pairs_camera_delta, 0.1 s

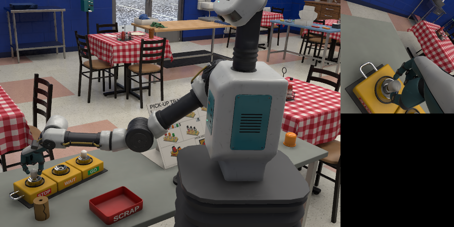R -519 220 1437, -4 93 37, -95 -15 27, 16, tips 11 25 124, 20 69 125, 6 45 69, -10 41 62, -21 41 56. Base. Camera 854, 4 -93 -37

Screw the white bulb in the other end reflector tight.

position x=+0 y=+0 z=+0 grip=-10 thumb thumb_x=-13 thumb_y=+8 thumb_z=+0 index index_x=+12 index_y=-7 index_z=+0 middle middle_x=+0 middle_y=+0 middle_z=+0 ring ring_x=+0 ring_y=+0 ring_z=+0 little little_x=+0 little_y=+0 little_z=+0 | base forward=+0 left=+0 turn_left=+0.0
